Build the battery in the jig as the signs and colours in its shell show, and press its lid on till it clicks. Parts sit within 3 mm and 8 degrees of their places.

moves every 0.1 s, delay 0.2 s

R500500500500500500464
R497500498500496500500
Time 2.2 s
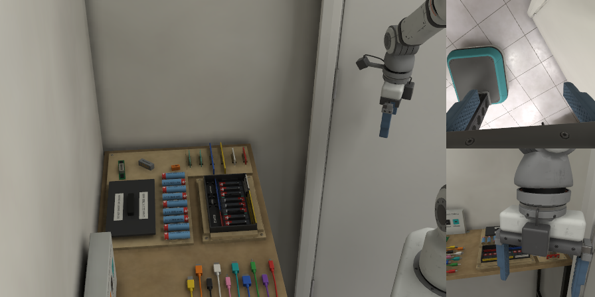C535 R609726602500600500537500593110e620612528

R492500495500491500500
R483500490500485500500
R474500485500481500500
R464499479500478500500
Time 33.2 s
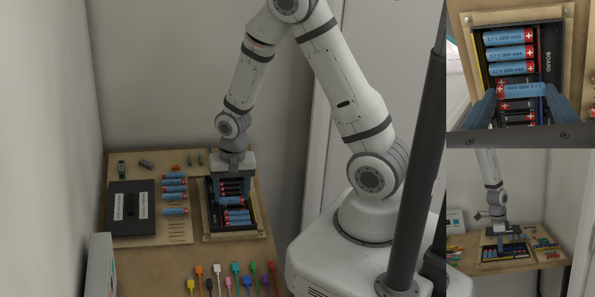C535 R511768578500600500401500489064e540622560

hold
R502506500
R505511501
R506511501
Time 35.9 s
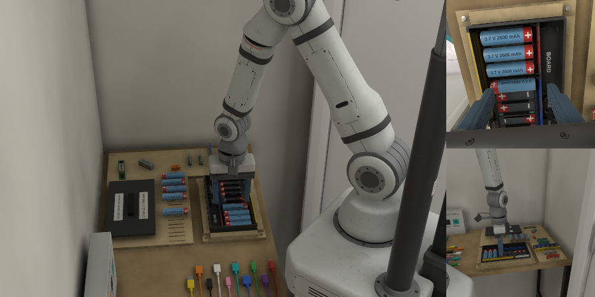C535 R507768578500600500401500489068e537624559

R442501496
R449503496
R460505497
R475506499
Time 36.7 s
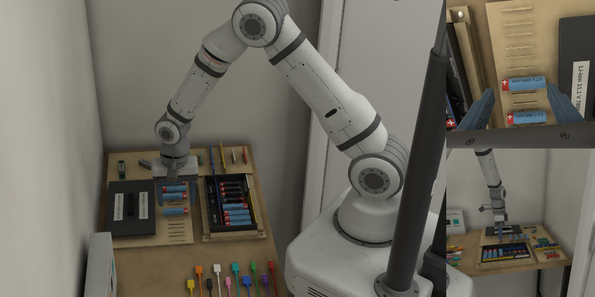C535 R475770576500600500401500490068e523634557

hold
R500500500500500500506
R500505500
R500510500500499500500
R500512500
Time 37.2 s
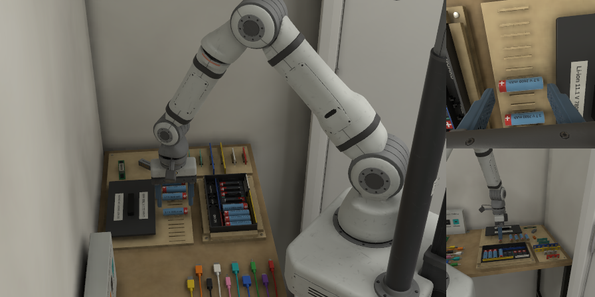C535 R474771576500600500400500490068e522634557

R500509500
R500505500
hold
hold
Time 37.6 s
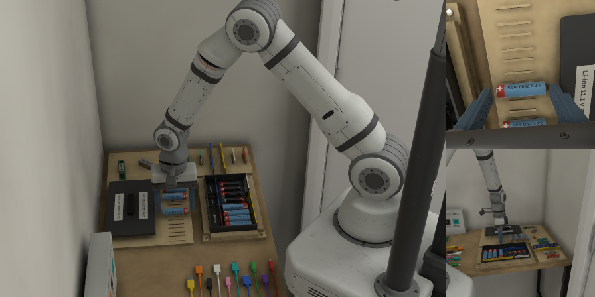C535 R474775576500600500401500489074e520637558

hold
R500499500500500500460
R500499500500500500460
R500500500500500500460
hold
R500500500500500500460
R500500500500500500490
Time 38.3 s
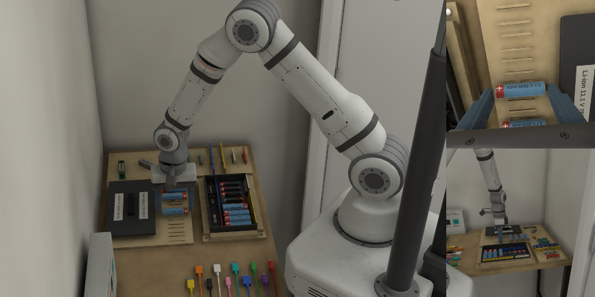C535 R474775576500600500401500489065e520637558

R500496500500500500490
R500490500500500500490
R505485500
R513482502
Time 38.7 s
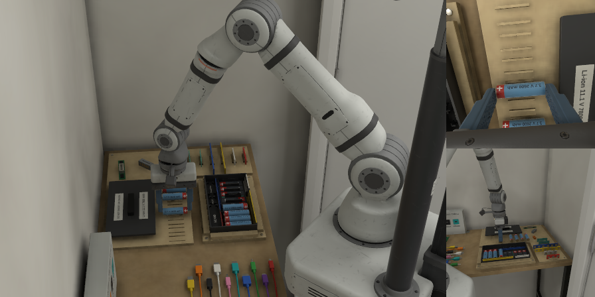C535 R474773576500600500401500489064e521636557

R525482505
R539485509
R550490511
R556494512
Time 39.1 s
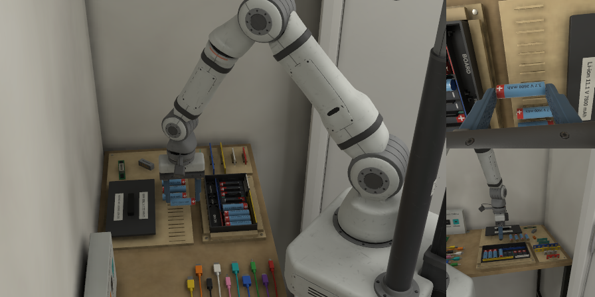C535 R484767578499600500401500489064e529629558

R553498511
R544502510
R531506507
R518507504
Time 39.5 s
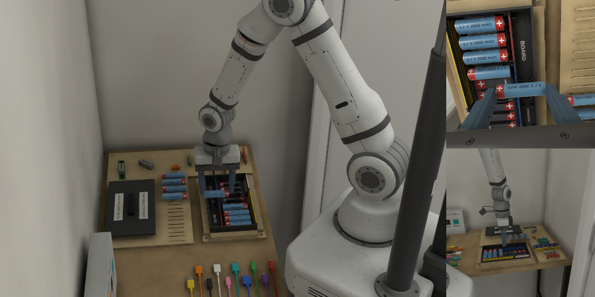C535 R505765583499600500401499489064e540623561

R509506502
hold
hold
hold
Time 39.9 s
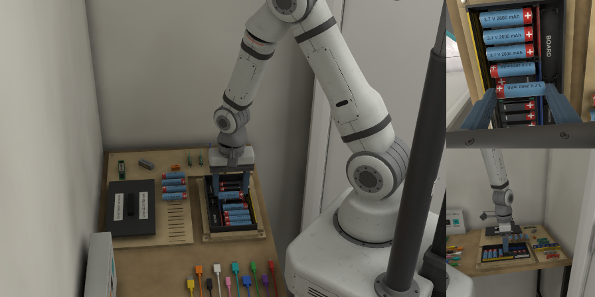C535 R510768584500600500401500489064e541623563

R503506500
R506512501
R507513501
R506509501
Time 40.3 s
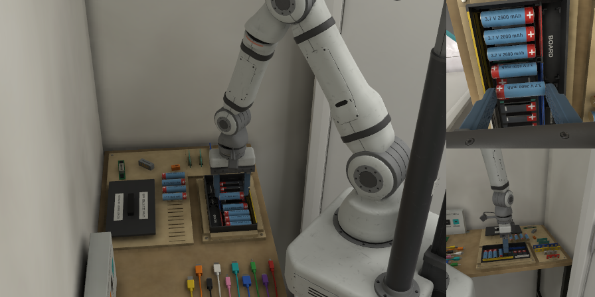C535 R511770584500600500401500489064e539625565

R505506500
R503505500
R502505500
R501505500
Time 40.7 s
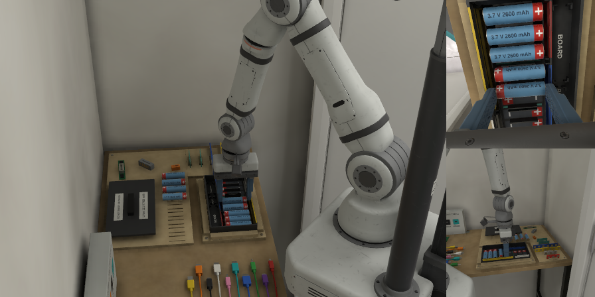C535 R513773584499600500401499489064e538626567

hold
hold
R501503500500500500510
R501503500500500500504
hold
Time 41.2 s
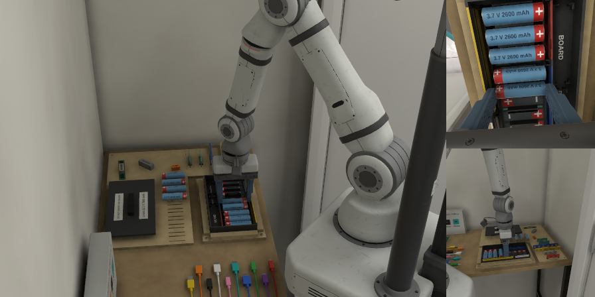C535 R513774584500600500401500489064e537627567

R501502500
R501501500
R501500500
R501498500
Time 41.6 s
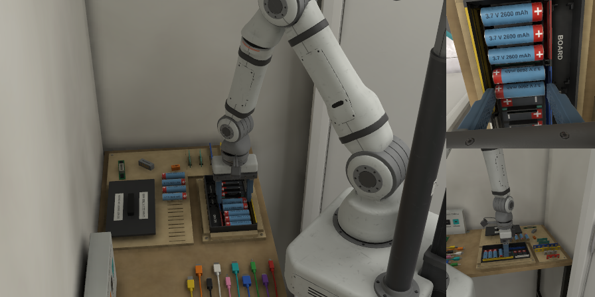C535 R512774584500600500401500489067e537627567

R501493500
R500488500
R491486502
R479488504
R463491507
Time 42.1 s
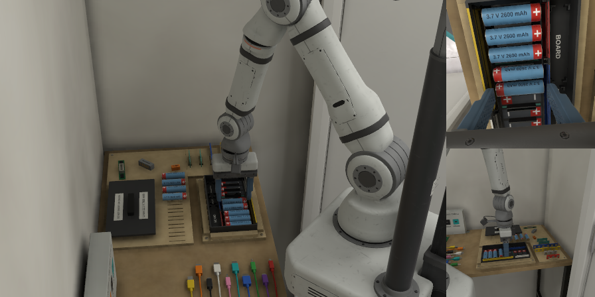C535 R512771584499600500401499489068e539625565

R452494508
R443497510
R441501510
R448503509
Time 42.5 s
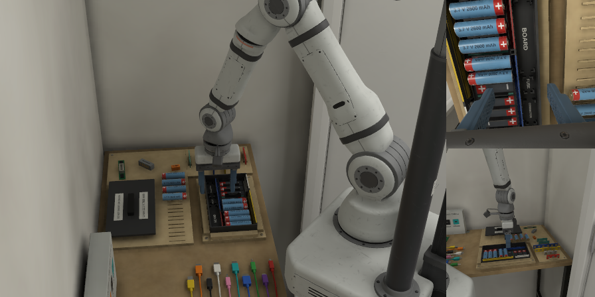C535 R496767587500600500401500489068e533628564

R459505507
R473506505
R485506503500501500500
R494504501
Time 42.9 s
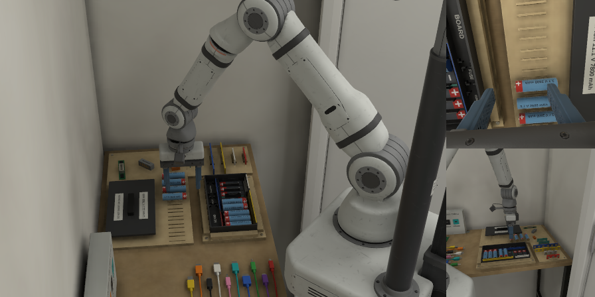C535 R475769591500600500401500489068e524636565

hold
hold
hold
hold
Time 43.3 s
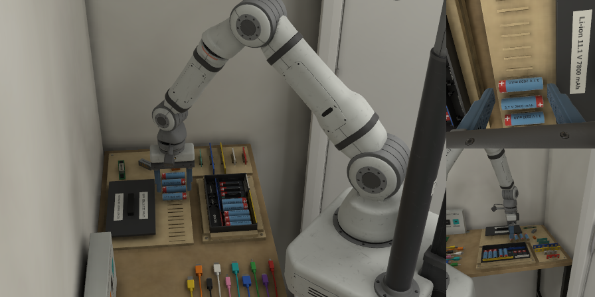C535 R473771591500600500400500490068e522637565

R500505500500499500506
R500510501
R500512501
R500509500
R500504500
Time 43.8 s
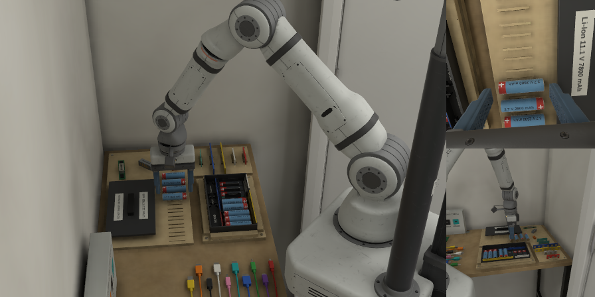C535 R473773591500600500401500489074e521639566

R500501500
hold
hold
R500500500500500500460
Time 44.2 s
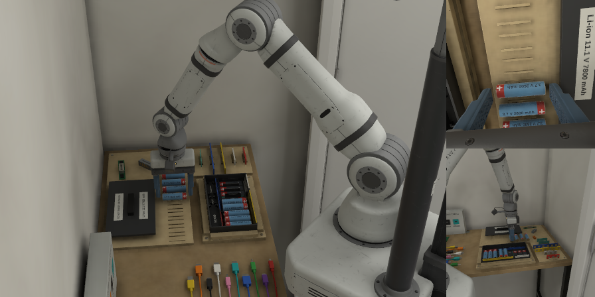C535 R473775591500600500401500489074e520640566

R500500500500500500460
R501500500500500500460
hold
R500499500500500501460
R500499500500500500490
R500496500500500500490
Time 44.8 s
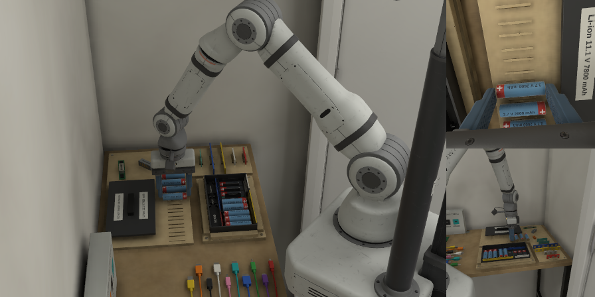C535 R473775591500600500401500489064e520640566

R500491499500500500490
R505485499
R513482499
R526482499
